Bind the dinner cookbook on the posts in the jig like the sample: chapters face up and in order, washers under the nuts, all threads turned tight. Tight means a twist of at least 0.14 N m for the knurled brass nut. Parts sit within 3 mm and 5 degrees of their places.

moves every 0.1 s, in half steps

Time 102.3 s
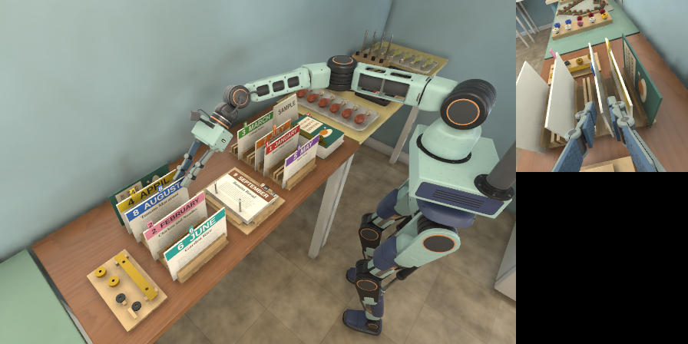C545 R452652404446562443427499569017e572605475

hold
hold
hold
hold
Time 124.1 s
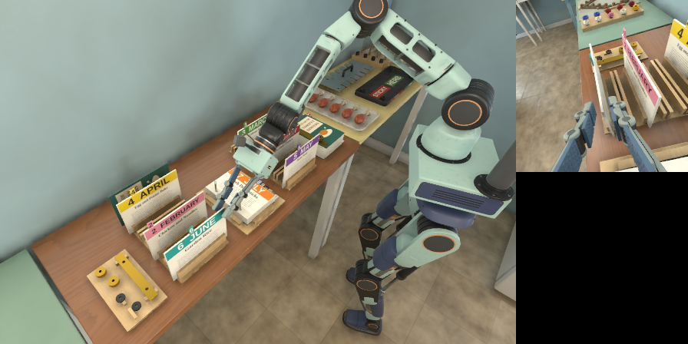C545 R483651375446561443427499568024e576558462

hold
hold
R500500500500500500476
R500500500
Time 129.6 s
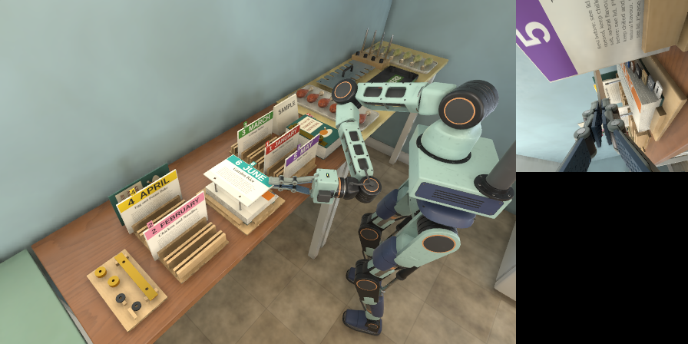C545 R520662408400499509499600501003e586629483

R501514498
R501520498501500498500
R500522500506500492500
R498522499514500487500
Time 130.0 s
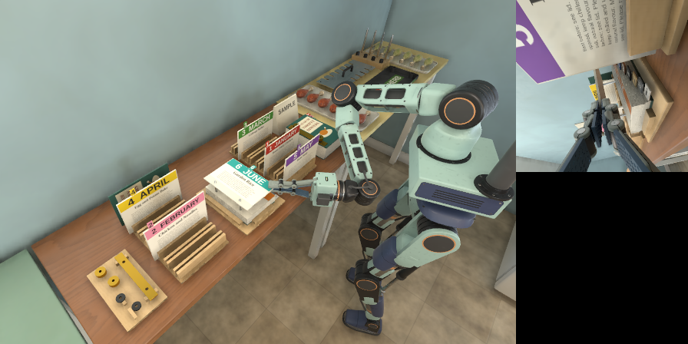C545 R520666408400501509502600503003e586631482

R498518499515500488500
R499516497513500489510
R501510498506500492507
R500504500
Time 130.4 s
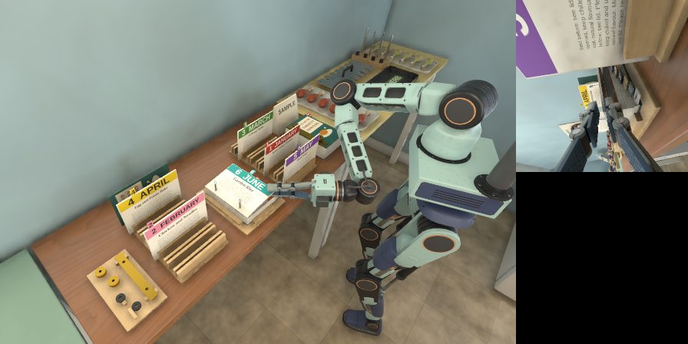C545 R519669408401509510510599511013e585629482

hold
hold
hold
R519498498
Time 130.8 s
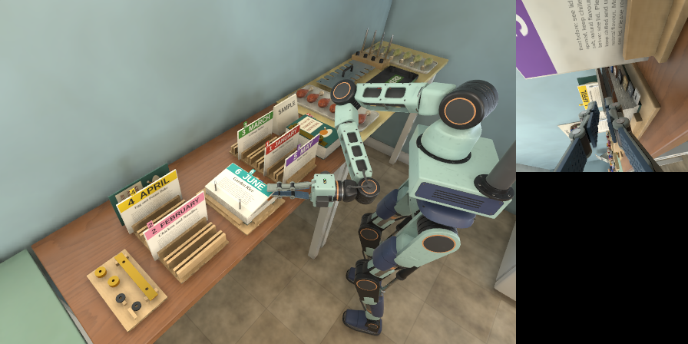C545 R520669408401509510510599511013e585629482

R540496496502500501500
R552496495504498500500
R551498497509494500500
R546502502517486502500
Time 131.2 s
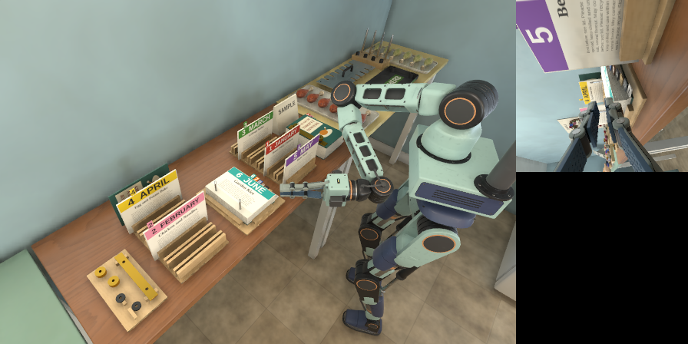C545 R530668407401509507510598517013e586630482

R541506503524480501511e518476527
R536512509529476501500e521464533
R535516516530476499500
R535516527530474499500
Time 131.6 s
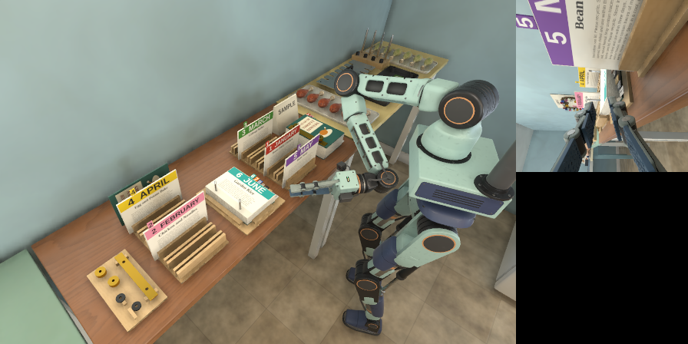C545 R539671410401508491504592538024e588621488

R539514538529474501500
R548512552530476502500
R556510562531476500500
R567506571530476499500
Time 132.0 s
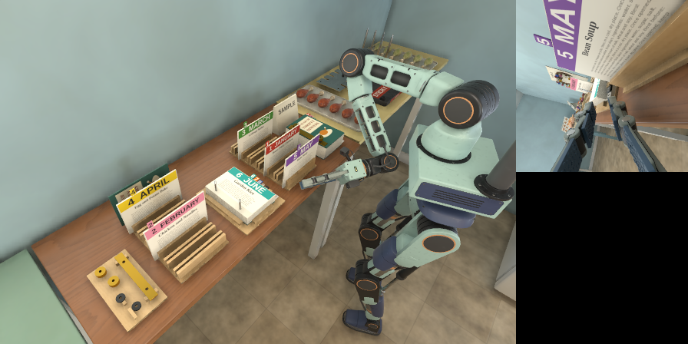C545 R550673422404512474494581558024e591604493

R575500577529476501500e525414517
R574490574530476502500e522412509
R566476572530476502500e522404500
R555458569530476502500e522388489
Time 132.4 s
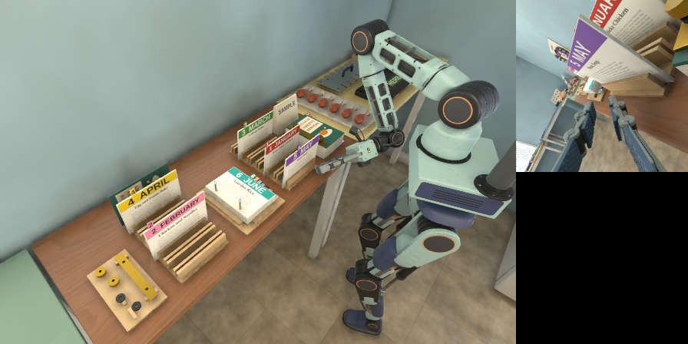C545 R565670438410518460482566573024e596584495

R543444565529476501500
R531432557529476501500
R523424552530476502500
R516424547530474502500
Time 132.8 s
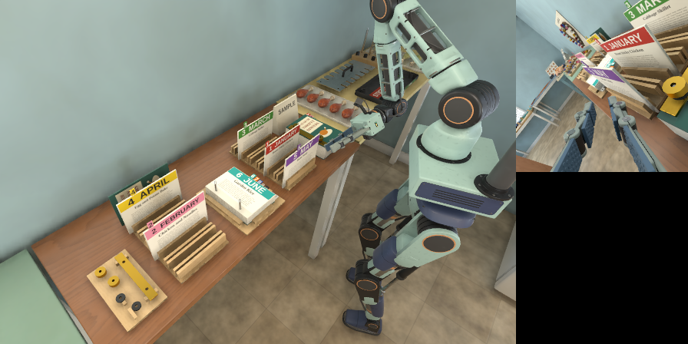C545 R572655450418528450467549581024e601556487

R508428545530474502500
R500438538529476501500
R494448533529476501500
R488462528528476503500
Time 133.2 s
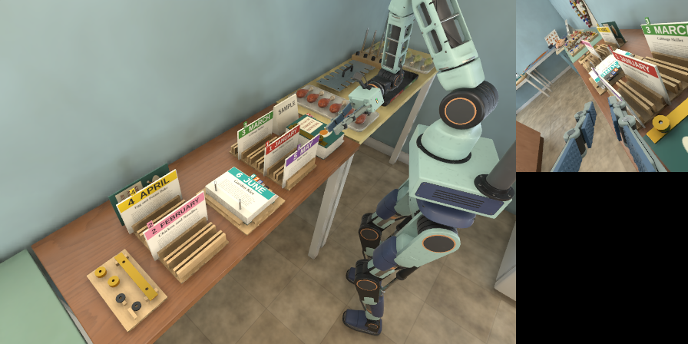C545 R572642458428540443452530582024e607534471

R484472526530474502500
R481484519530474502500
R481494515529476501500
R481504510529476501500
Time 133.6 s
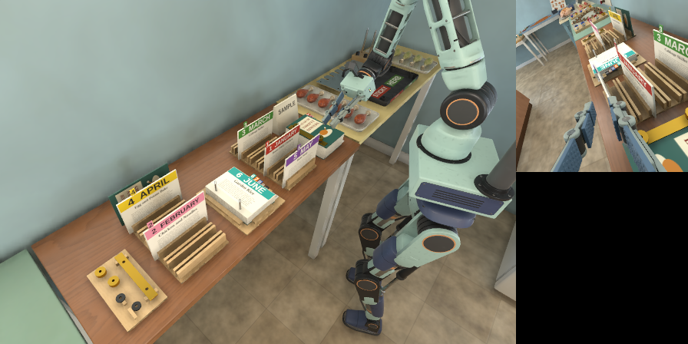C545 R569639462439552441436512576024e608527461

R480508508529478501500
R483512502524482501500
R485512499515488501500
R491510500509494500500
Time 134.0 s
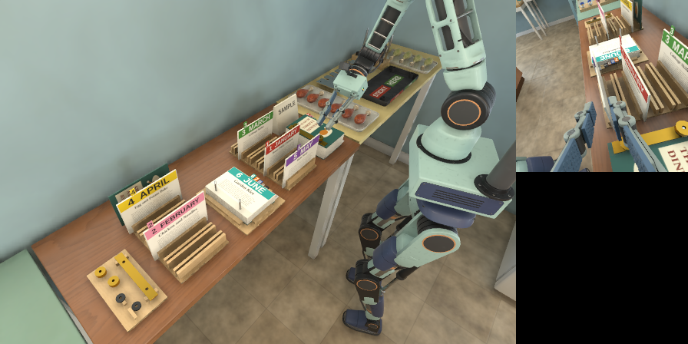C545 R565642462446561442427500569024e608525456

R496506500504496500500
hold
hold
hold
R497510494
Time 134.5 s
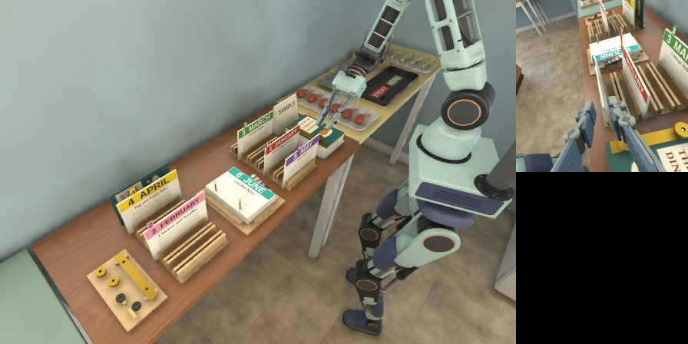C545 R565642462446562442427499568024e607525456

R490520488
R484530483e476516503
R481534479e471518503
R483532480
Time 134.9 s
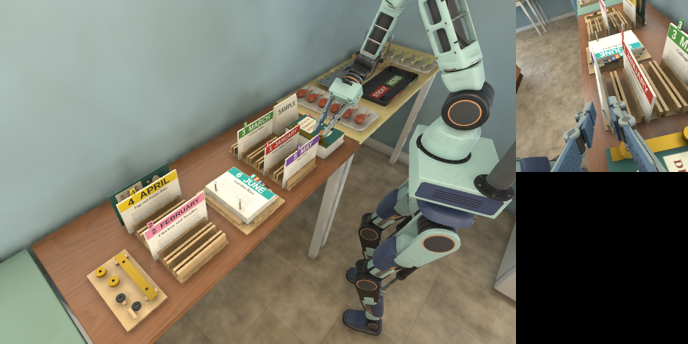C545 R562648459446562442427500568024e603528457

R487524486
R495512493
R497504496
hold
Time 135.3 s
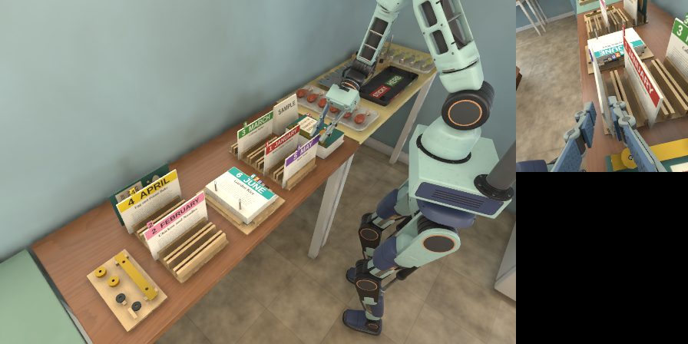C545 R560651457446561442427500568024e600530458

R500500500500502500476
hold
hold
hold
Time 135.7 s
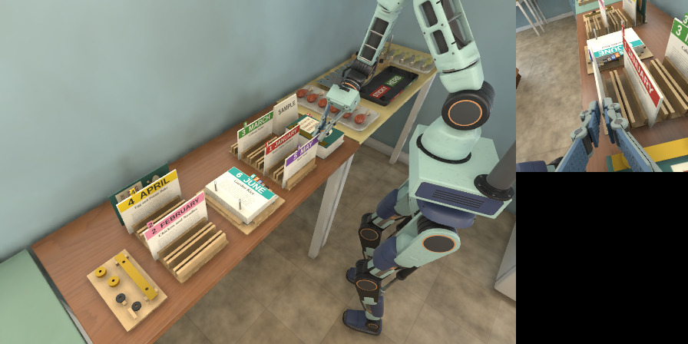C545 R560651457446561443427500569004e600530458

hold
hold
hold
hold
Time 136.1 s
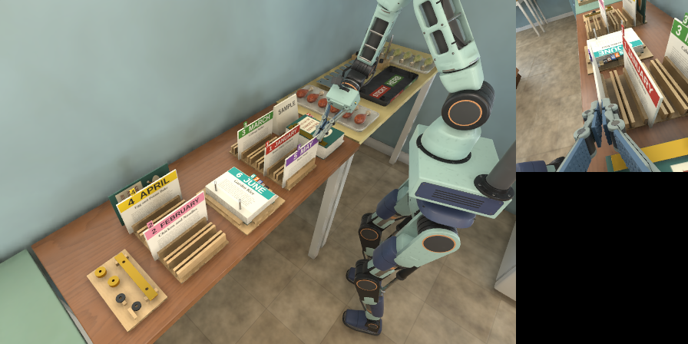C545 R560651457446562443427500569003e600530458

R500476500
R499448502
R498426499
R496420498497500501500
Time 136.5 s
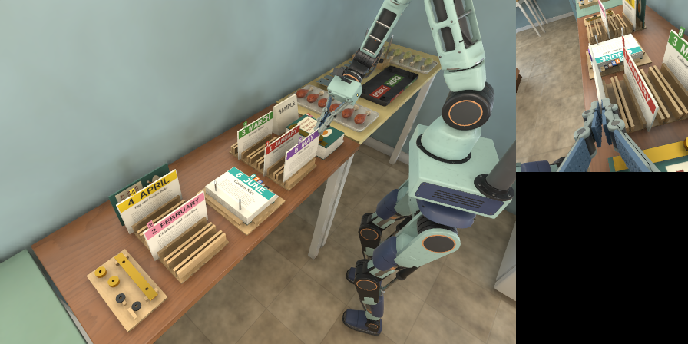C545 R560642457446562443427499569003e607524452

R490434493488506501500
R484456487479512501500
R476476481473518500500
R472490476470520501500
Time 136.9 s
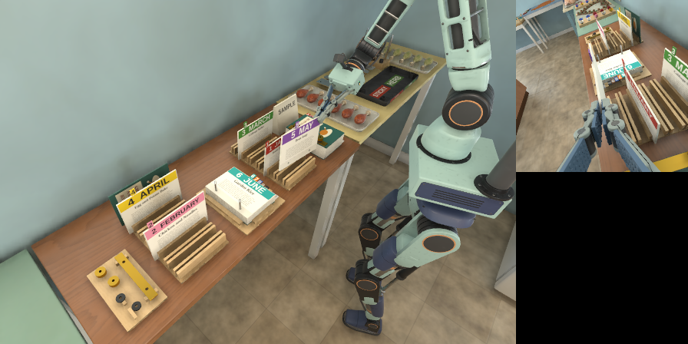C545 R557631454441555440433509574003e611520449

R469502473469522500500
R469510473469522500500
R468516470470522501500
R466518469469522500500
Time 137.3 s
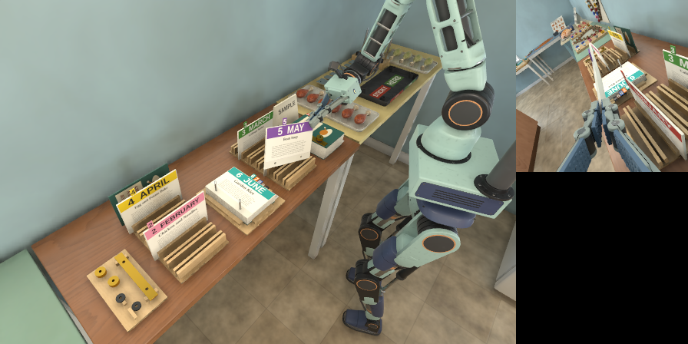C545 R550633448432541440446527580003e605525453

R465520468469522500500
R464522470470522498500
R465522468470522498500
R466522466470520501500
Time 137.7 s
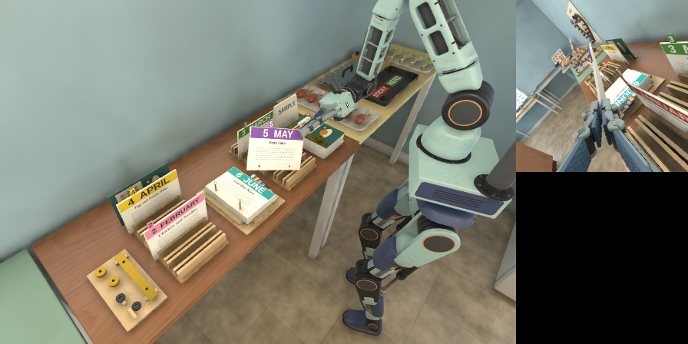C545 R542637441422528444460546579003e597533459

R463524467470522501500e451552520
R465526468469522500500e451554517
R466524466469522500500
R467524467469520500500
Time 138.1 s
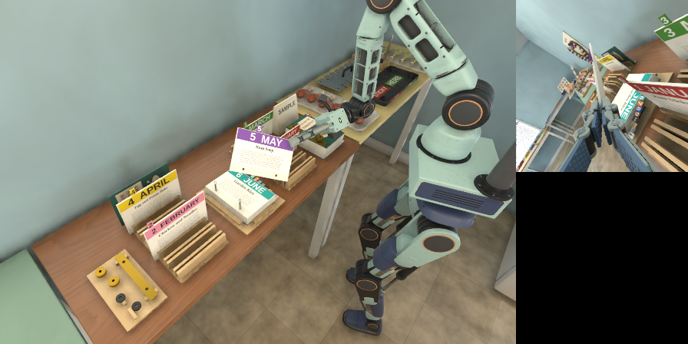C545 R534643434413516453472564572003e586545463

R467522467470520498500
R467522467470522498500
R471522465469522500500
R475520465470520501500
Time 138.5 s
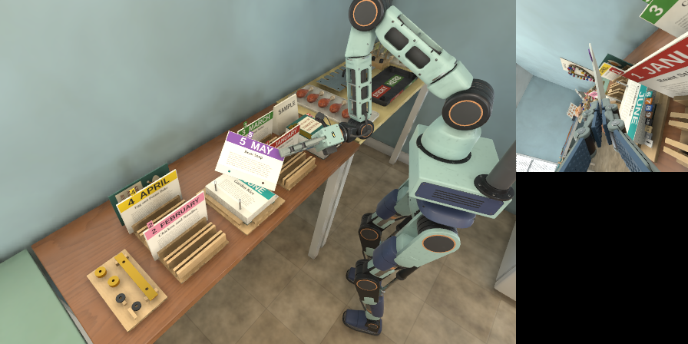C545 R527648427407507465484579559003e578558466

R478518464470520501500
R482516461469520500500e477570518
R484514460469520500500e491580536
R487512464469520500500e505594552
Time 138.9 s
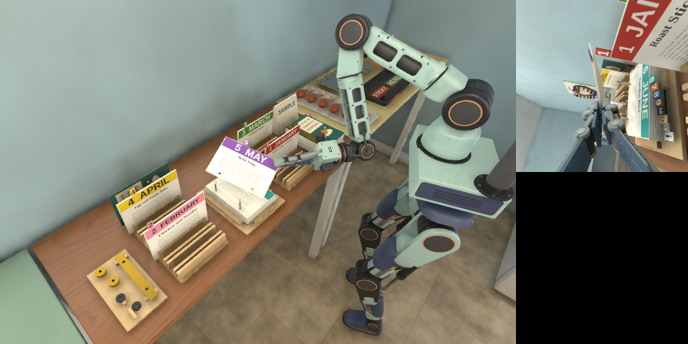C545 R522652419402501479492591541003e574573470

R490510463469520500500e509602552
R492510464470520501500e512618542
R492514467470520501500
R493518474470520501500e523634525
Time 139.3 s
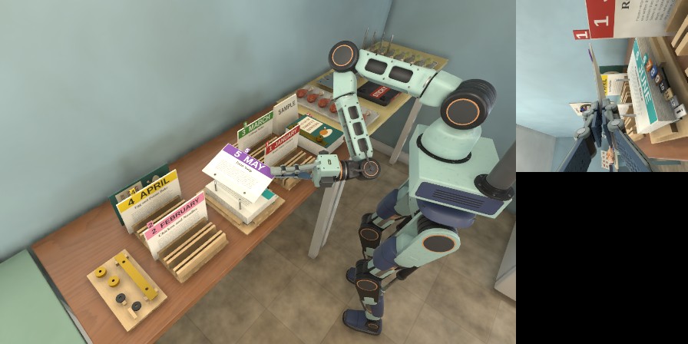C545 R520654412400498496498598520003e575597478

R495524479470518501500e535640523
R497526489472516501500e531616509
R499524493484510501500e522576500
R501518498493504501500e521548504
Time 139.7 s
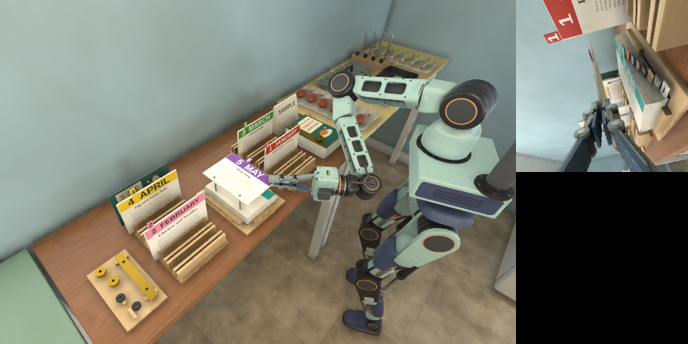C545 R519660408400499509500600502003e581622481

R501510498e517528506
R500504500e517520506
hold
hold
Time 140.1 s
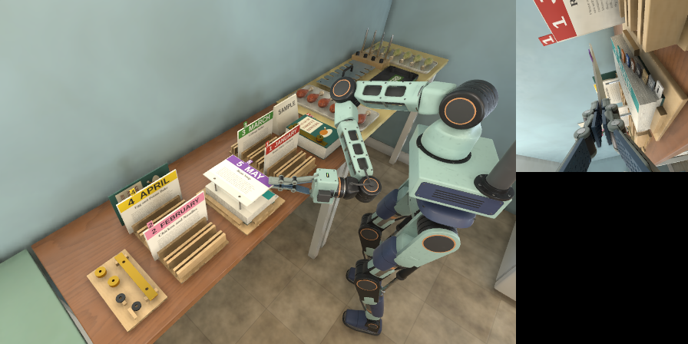C545 R520661408400499509499600500003e584627482

hold
R500506500
R500510500
R500516500
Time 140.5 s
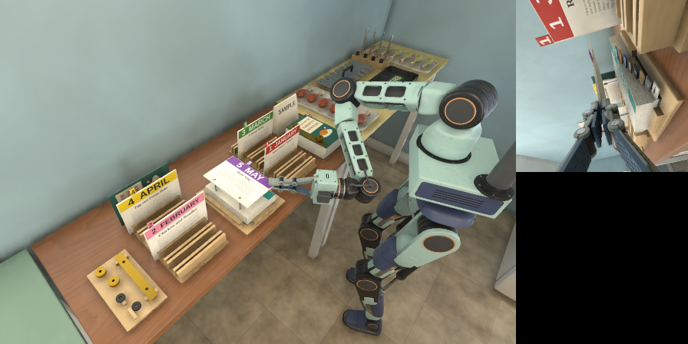C545 R520663408400499509499600501003e584627482

R500520500
R500520500507500495500
R501518498514500487500
R501514498515500483500
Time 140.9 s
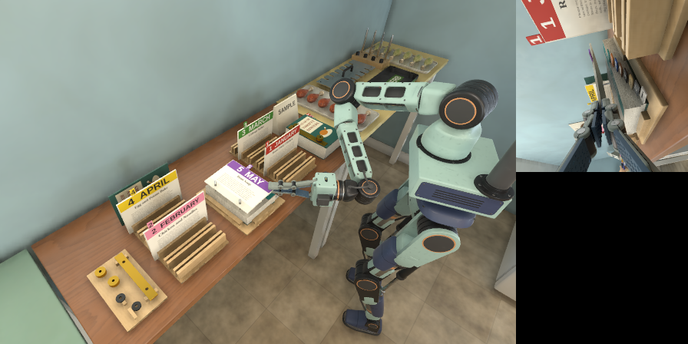C545 R520667408401505509506600507003e584628481

R499512497514500487510
R499508497508500493507
hold
hold
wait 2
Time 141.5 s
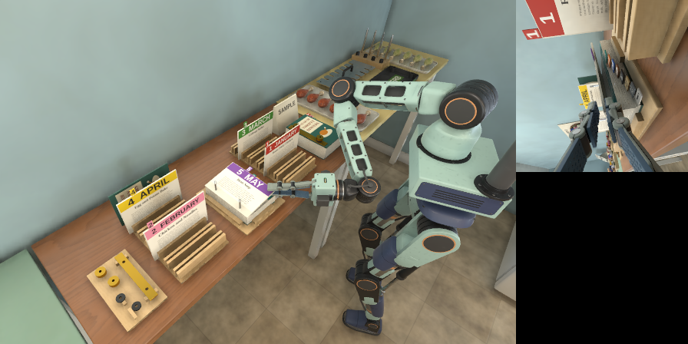C545 R519668408401509510510599512013e583626481

R519498498
R538496497
R547492495504498502500
R543490495508494502500e510506507
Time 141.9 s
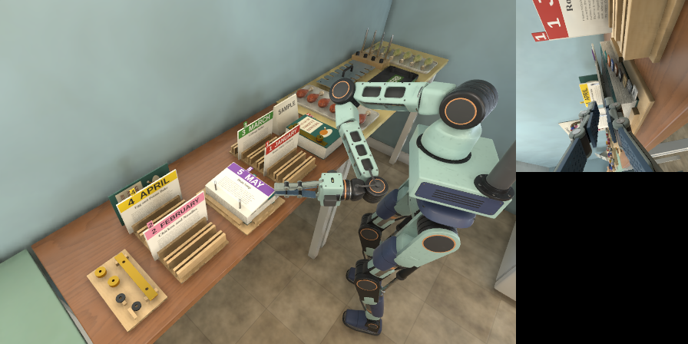C545 R526667407401509509510599513013e583627481

R522482496518486500500e518484523
R499476497525480499511
R479472498529476501500
R465470498530474502500
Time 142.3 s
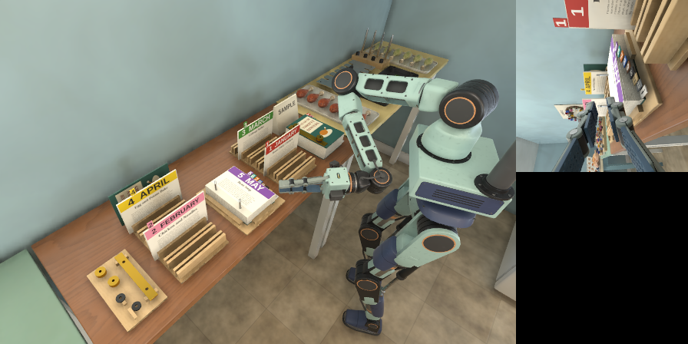C545 R527663406400508497507595530024e584618486

R455468499530474502500
R450468501530476499500
R447468502530476499500
R445468503530476499500
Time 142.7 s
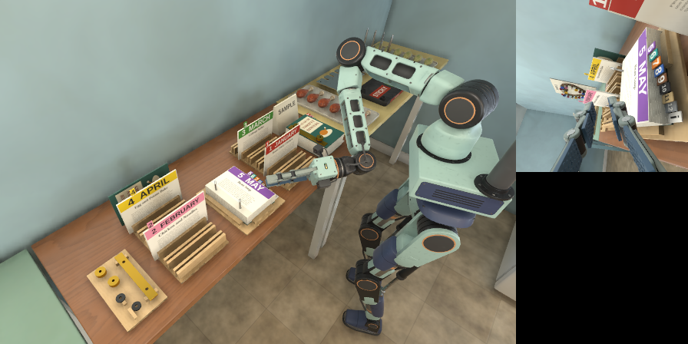C545 R517656406402510480498586551024e584593487

R442468504530476499500
R439466505530474499500
R441468505529474501500
R441470505530476502500
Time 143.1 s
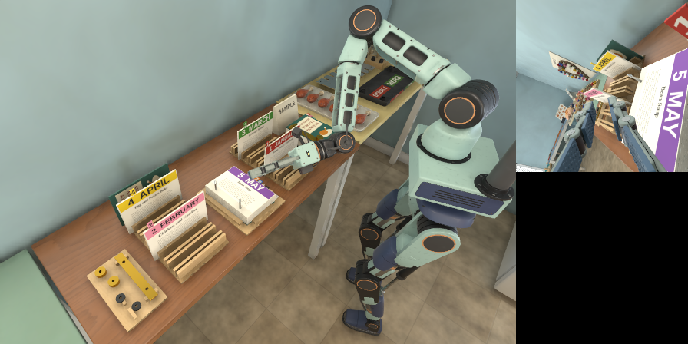C545 R504649407407515465486572568024e587570484

R439470505531476500500
R437470504530476499500
R438474506530476499500
R439478509530474499500
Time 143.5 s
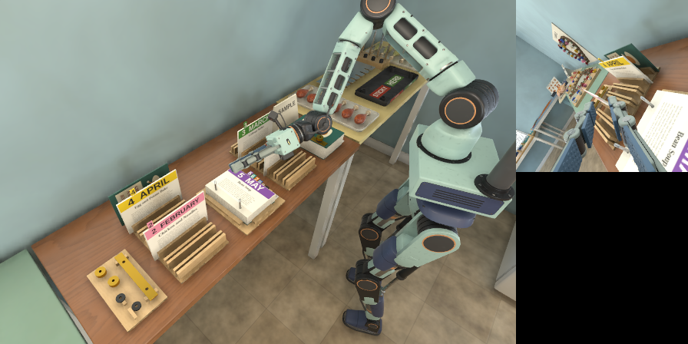C545 R490643408415524453473555579024e589557478

R439482509529476501500
R437486513530476502500e500508504
R438494511529476501500e494524511
R436496519529478501500e482518495
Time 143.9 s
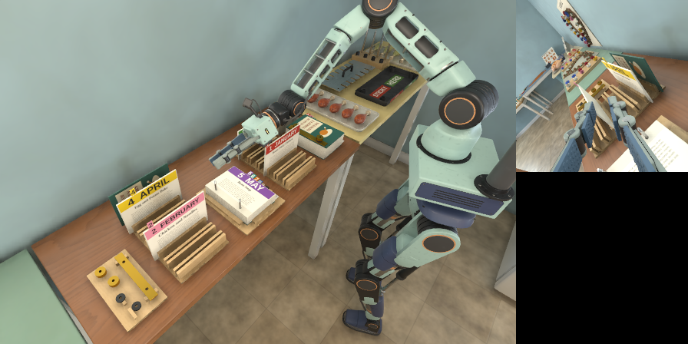C545 R476640410424535445457537582024e589558478

R437502517530478502500e465494459
R436504514531476500500e450480427
R440504512530476499500e446482413
R441504514531476500500
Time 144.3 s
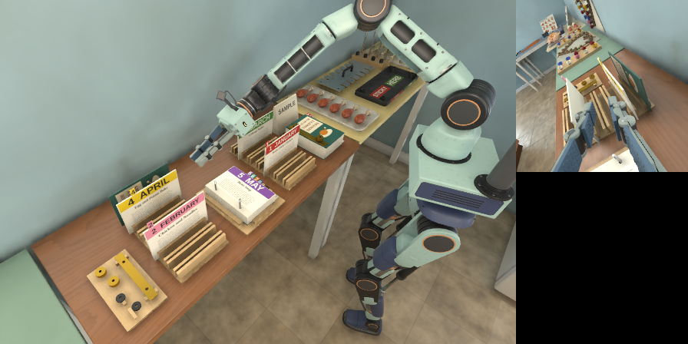C545 R463640414434547441442519579024e579556465

R444506512531476500500
R451510508529478501500
R457510505524482501500
R467508503518488500500
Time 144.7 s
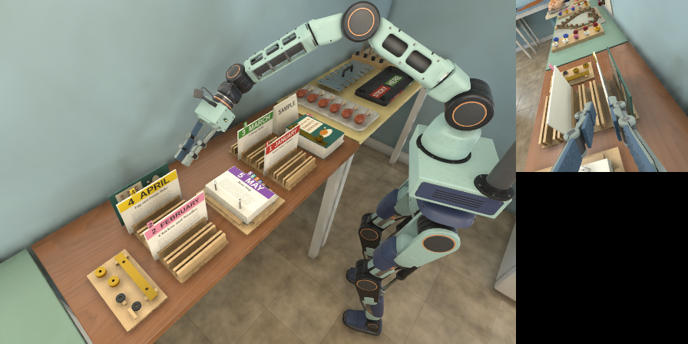C545 R452642416444559442429503570024e569561451

R482506500511494501500
R491504500
hold
hold
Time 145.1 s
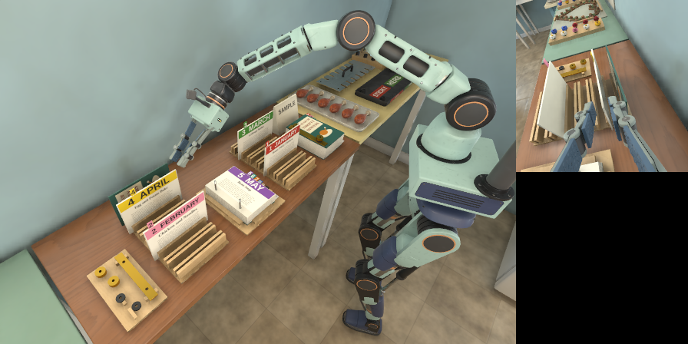C545 R449642416446562443427499568024e567563448

hold
hold
R496508495
R490518488
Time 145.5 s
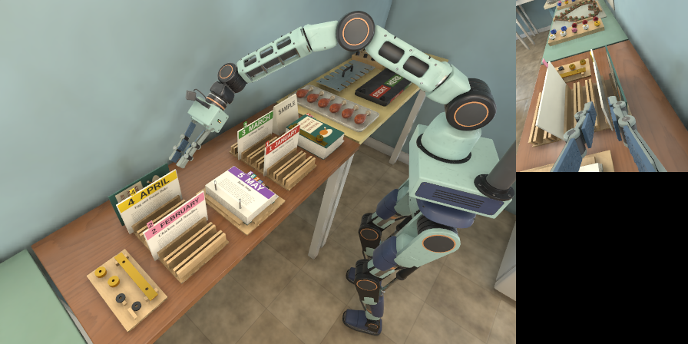C545 R449643415446562443427499569024e566564448

R485530481
R481534479
R484530483
R489522487
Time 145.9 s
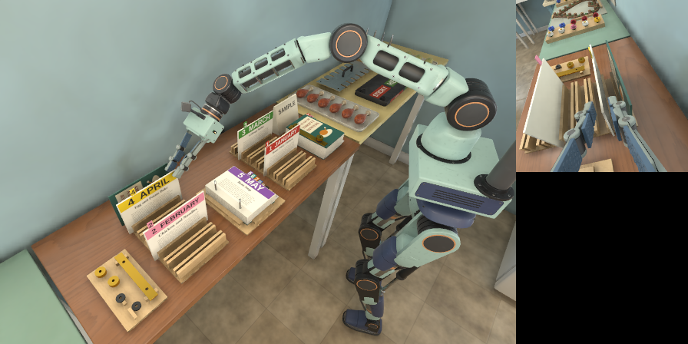C545 R445650411446562443427500568024e563570446

R494512495
hold
hold
R500500500500500500476
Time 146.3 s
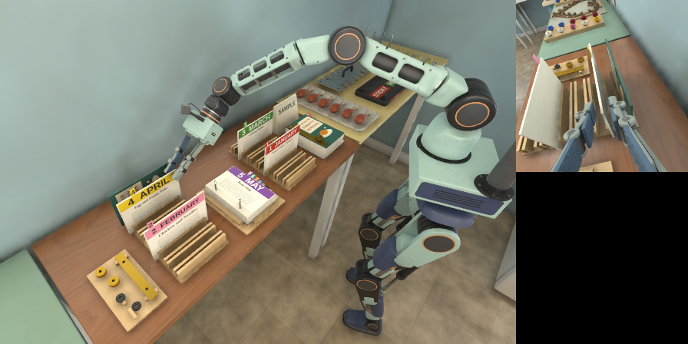C545 R445651411446562443427499569024e562572445

R500500500
hold
hold
hold
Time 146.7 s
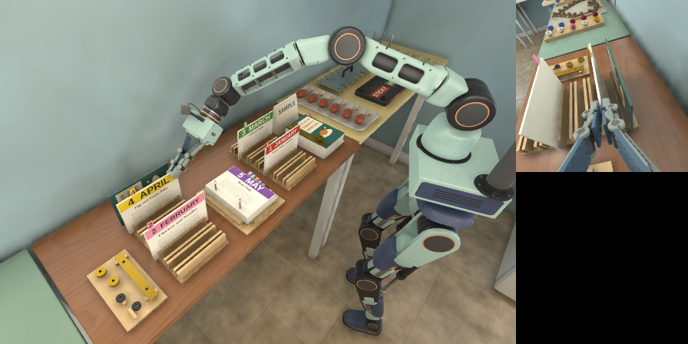C545 R445651411446562443427499568003e562572445

hold
hold
hold
R500474500
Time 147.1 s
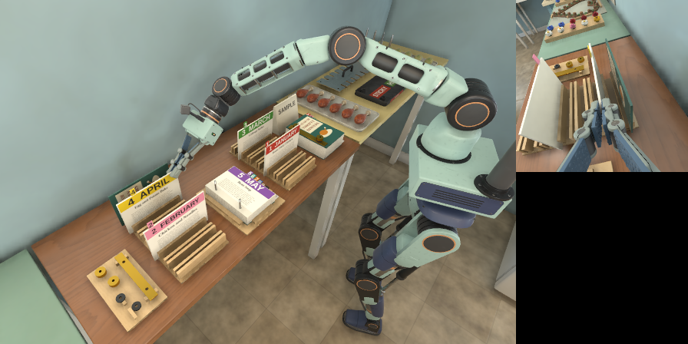C545 R445651411446562443427500568003e562572445

R500448500
R500426500
R503420499497500501500
R512428504491506500500
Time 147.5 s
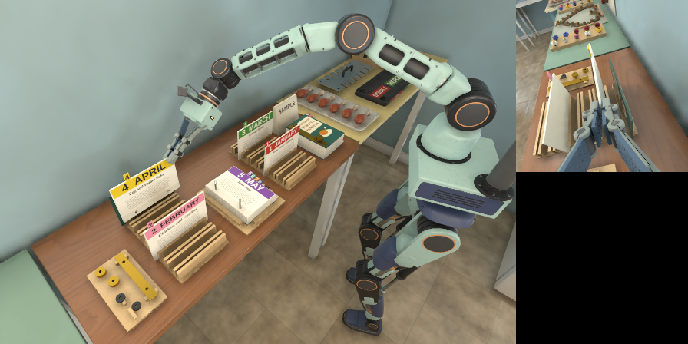C545 R445635411445561443428500569003e565564444

R526448507482512500500
R537464508473518500500
R542474510469520500500
R548484511469520500500
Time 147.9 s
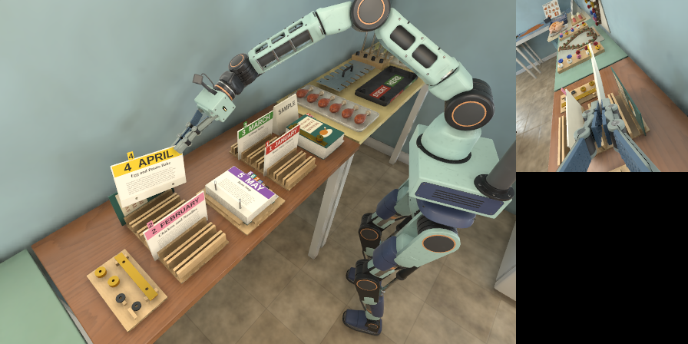C545 R453628413437550440438514577003e574553452

R550490512470520498500
R554494512467520499500
R556498513469518500500
R556502513469520500500
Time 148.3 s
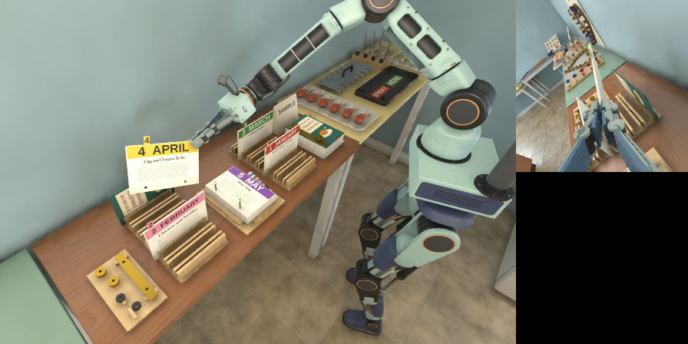C545 R465627416428536441451533581003e585551468

R557502511467520499500
R558502510467520499500
R558504510469520500500
R558508510469520500500
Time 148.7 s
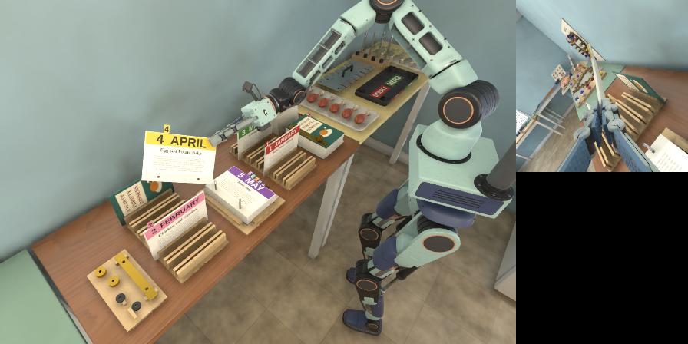C545 R478628418419523447464553577003e595554481

R556510509469520500500
R555514506469520500500
R553516502469520500500
R552520500469520500500
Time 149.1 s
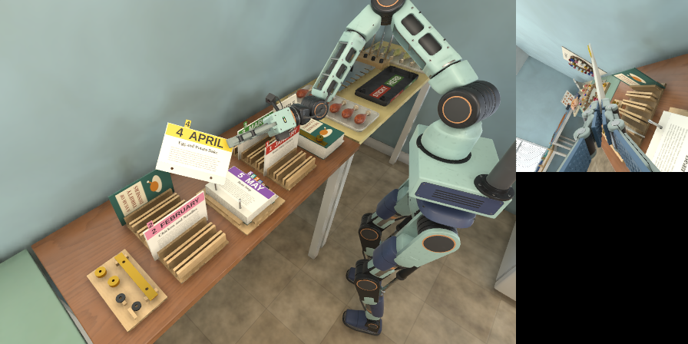C545 R490631419411512456476570567003e598557486

R549526496469520500500
R550532490469522500500
R549536485470522498500
R546536481469520500500
